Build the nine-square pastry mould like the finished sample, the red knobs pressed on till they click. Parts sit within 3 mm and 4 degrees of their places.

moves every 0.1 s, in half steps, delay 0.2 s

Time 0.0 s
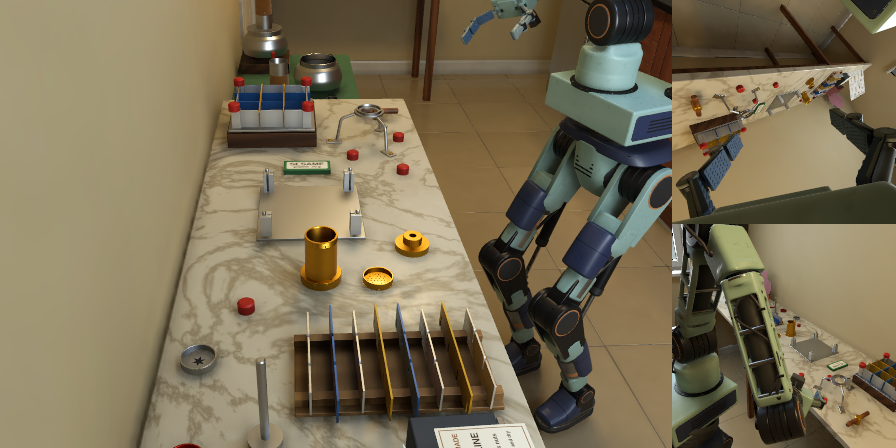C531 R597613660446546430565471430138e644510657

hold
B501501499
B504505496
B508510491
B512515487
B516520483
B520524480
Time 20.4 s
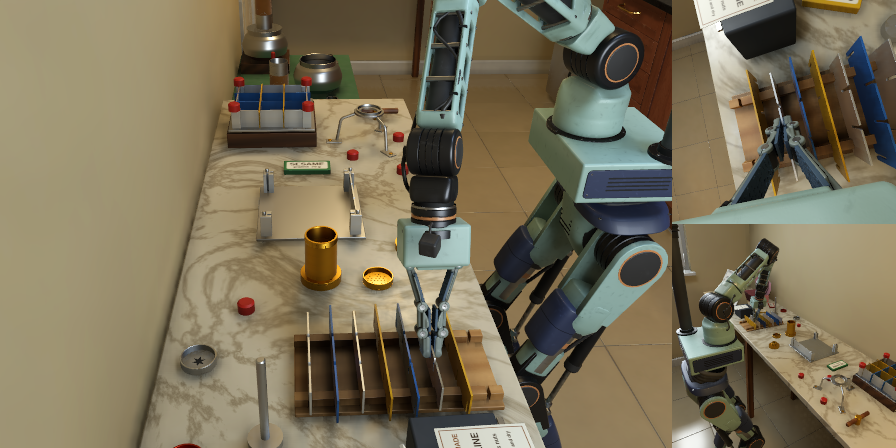C531 R536660430502593464400500494002e555538519

R502476501
R501450503e509476522
R500422504e517464530
R497408507500502500500e524456533
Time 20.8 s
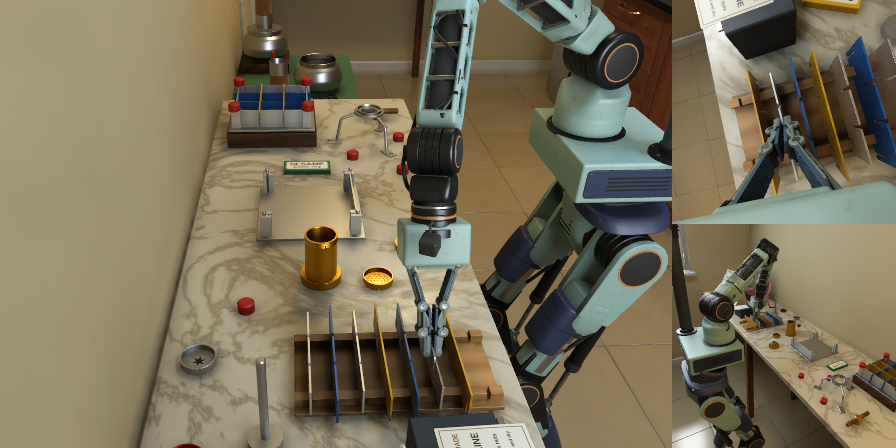C531 R536658430502593464400500494002e556537520

R491408529500510500500e530448545
R483422556500518500500e534446554
R473446580500526500500
R467470593501530498500
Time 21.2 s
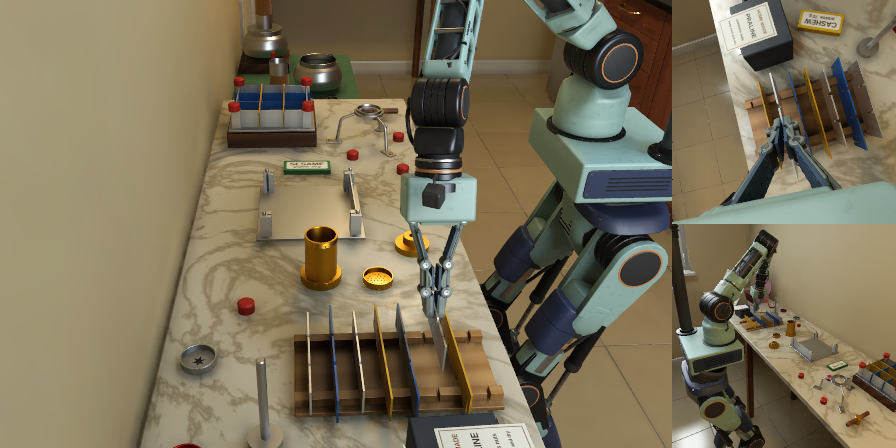C531 R534638434499593464400499499002e563524531

R466488597501532498500
R466498597501532498500
R465500598500532500500
R464500600500534500500
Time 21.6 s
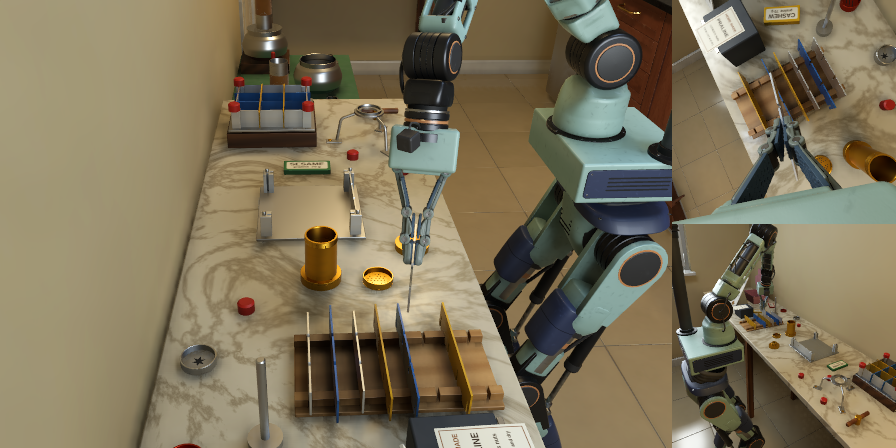C531 R528632452493593464402500519002e569517540

R467500599500534500500
R466500601503534499500
R465500598503532499500
R465500598500532500500
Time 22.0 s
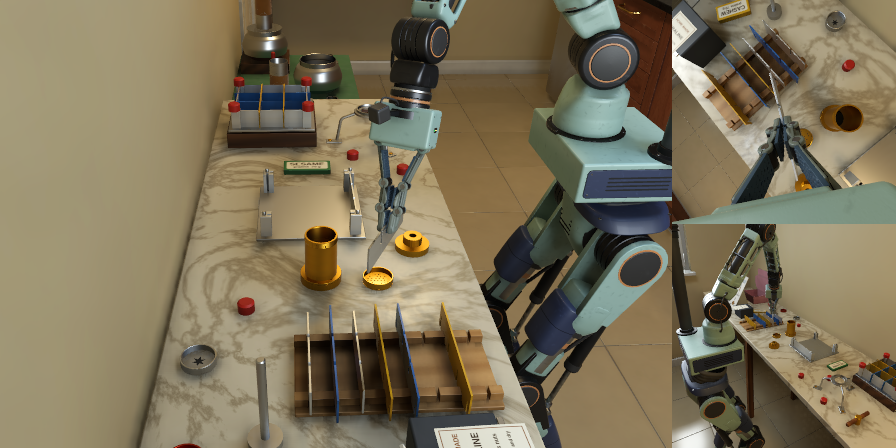C531 R519632476483593467411500546002e577511550

R466500601500532500500
R466500601500534500500
R465500598502534501500
R464500600502534501500
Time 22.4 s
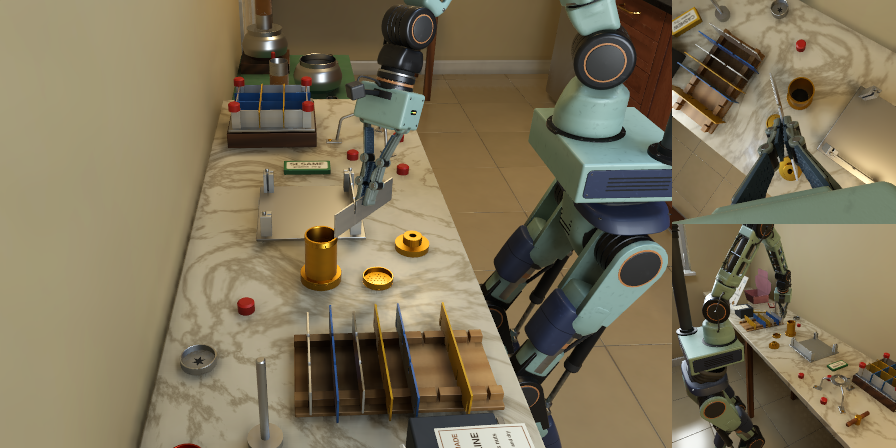C531 R512632498476593472425501566002e582508556

R466498601500532500500
R466498601500532500500
R465500598500534500500
R465500598502534501500
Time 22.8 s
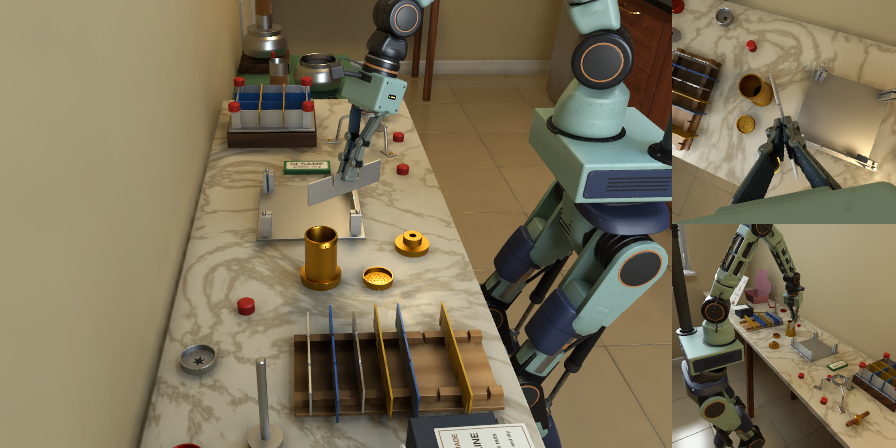C531 R505632517471593478441501581002e584507560

R464500600502534501500
R467498599500534500500
R467498599500532500500
R467504599502532501500
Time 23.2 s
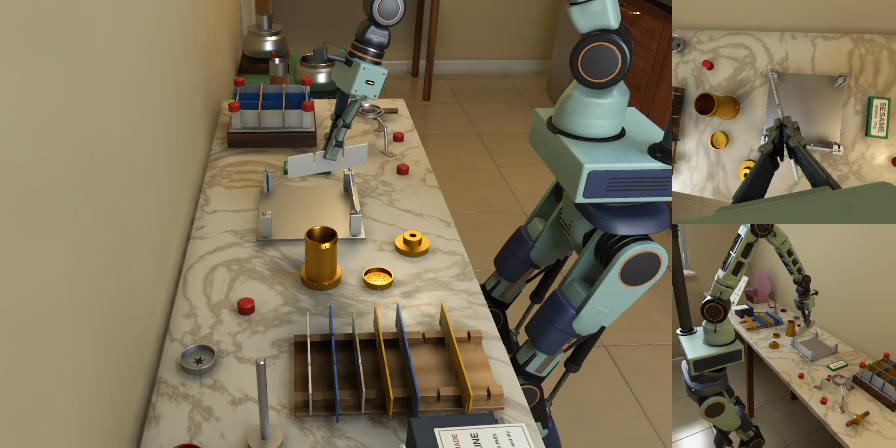C531 R496632541466593487466501594002e584508564

R468524591502530501500
R472542579502526501500
R482552551500518500500
R492550523500508500500
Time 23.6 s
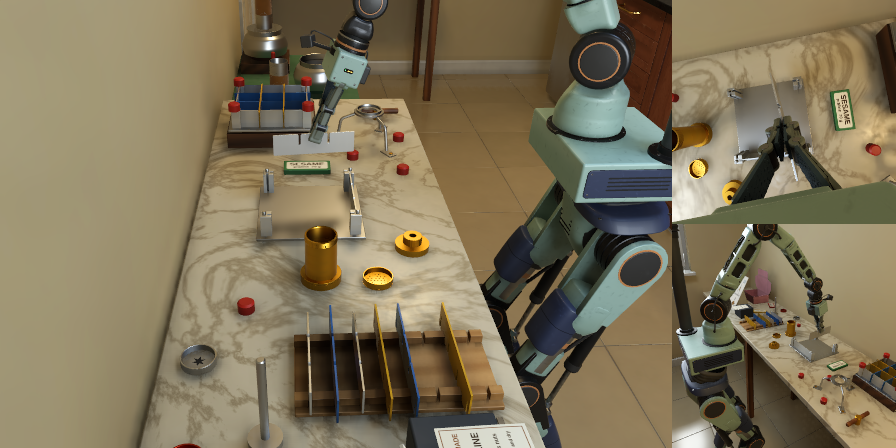C531 R489636562464593495488501599002e579512568

R497536505502504501500
R499520502
hold
hold
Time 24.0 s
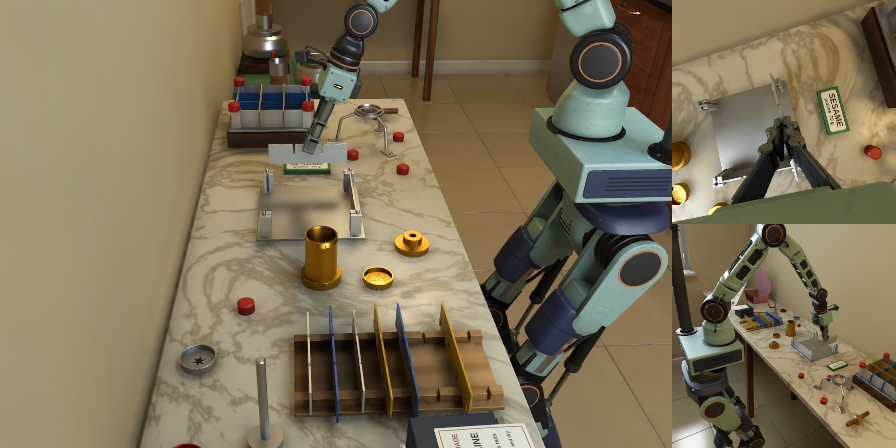C531 R487644567464593497494501600002e574516569

R501500498
hold
hold
hold
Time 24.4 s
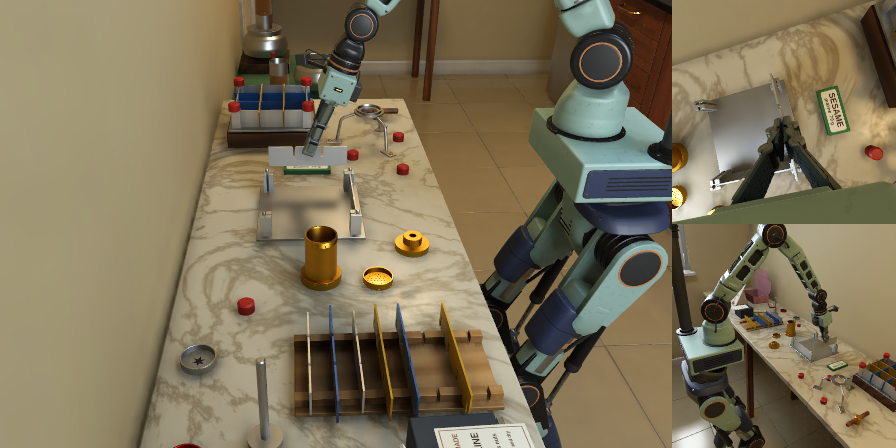C531 R487645567464593497495501600002e573516568

hold
R500508500
R502516501
R500520500
R500520500
R500526500503500499500
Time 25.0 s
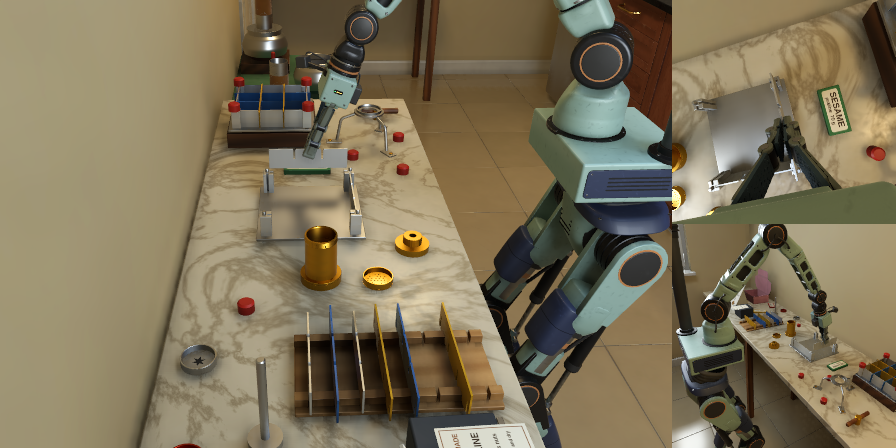C531 R487647567464593497495501600002e572517568

R500530500
R498536499
R500542500
R500536500
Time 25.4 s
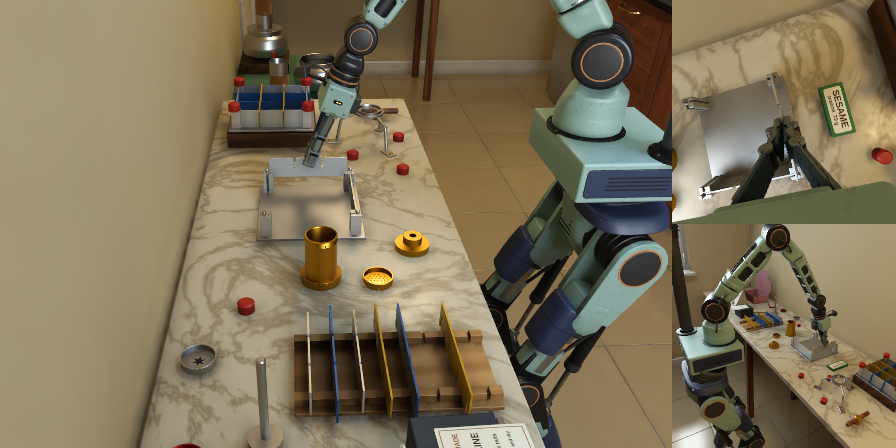C531 R487653567464593498495500600002e567520568

R500524500
R500512500
hold
hold
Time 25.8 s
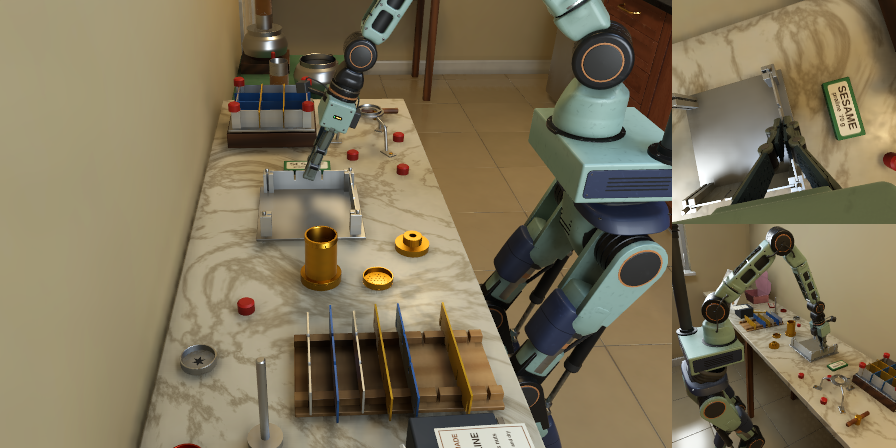C531 R487660567464593498495500600002e564523568

R500504500500500500516
hold
hold
hold
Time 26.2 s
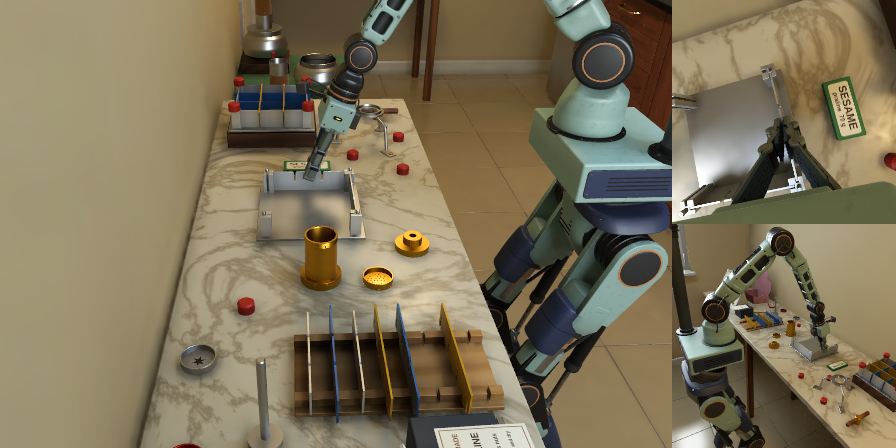C531 R487661567464593498495500600010e564523568

hold
hold
hold
hold
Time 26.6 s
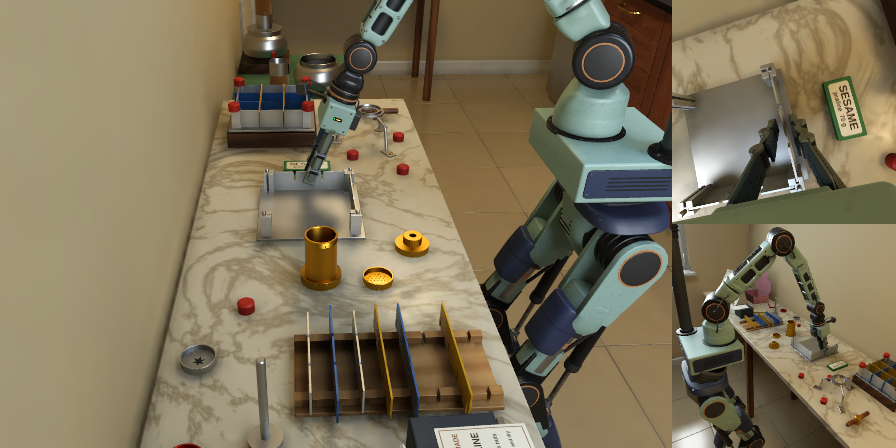C531 R487661567464593498495500600022e564524568

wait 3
R500476500
R499450497
R502426490498496499500
R505414476498492499500
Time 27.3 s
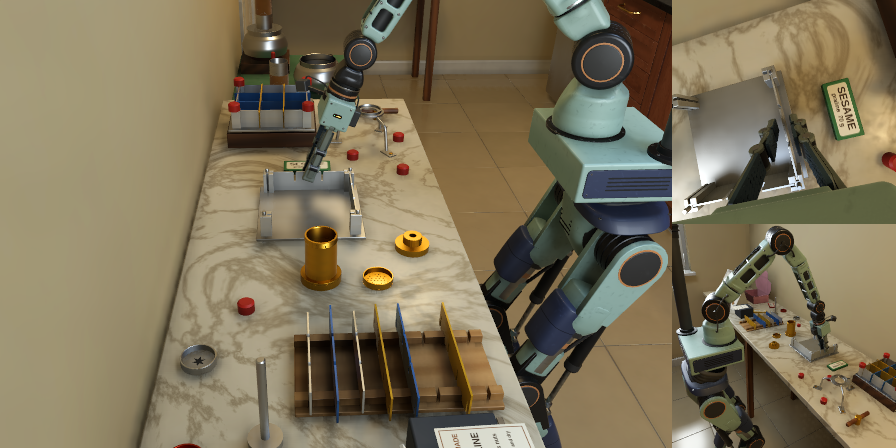C531 R487657567464593498495500600022e565522568

R509426449500482500500e548464496
R511446419500474500500
R513468402500468500500
R514484394500466500500
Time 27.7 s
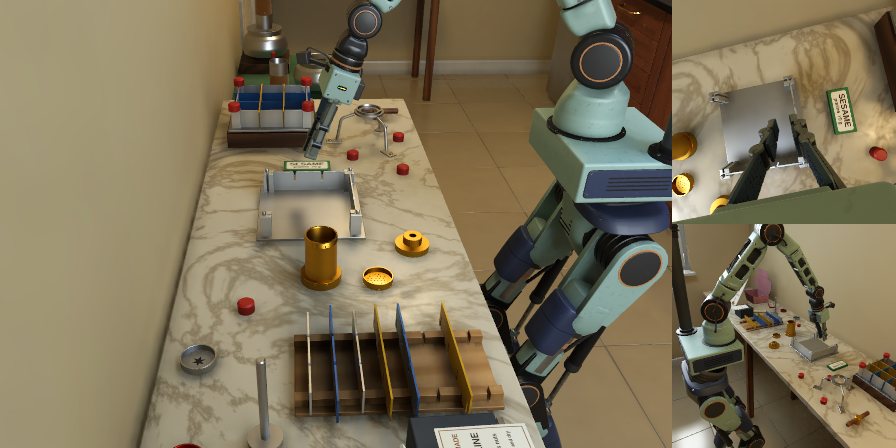C531 R489640556464593494483500599022e577513566

R515496392500464500500
R514500396500464500500
R514502396498466499500
R515500392498466499500
